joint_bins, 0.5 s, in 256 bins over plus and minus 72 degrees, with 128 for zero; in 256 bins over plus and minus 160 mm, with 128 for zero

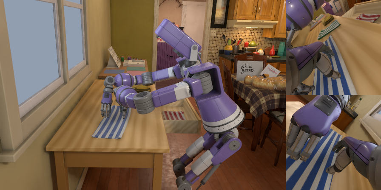R joints 94 31 -61 62 100 -73 -65, 599 -117 847, 0 5 -100, 9 99 5, 67, tips 15 6 125, 21 87 126, 4 88 126, -13 88 122. L joints 102 17 -86 84 93 -51 -32, 490 -112 847, 0 -5 -100, 2 100 -5, 67, tips 15 -6 125, 21 -88 125, 4 -88 126, -13 -88 122. Torso joints 389. Base. Camera 387 1363 1450, -1 -95 -30, -100 0 2

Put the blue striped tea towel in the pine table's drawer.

126 127 129 125 128 129 125 178 128 128 128 128 128 128 128 128 128 128 128 128 126 127 128 126 128 129 125 178 128 128 128 128 128 128 128 128 128 128 128 128 128 128 128 128
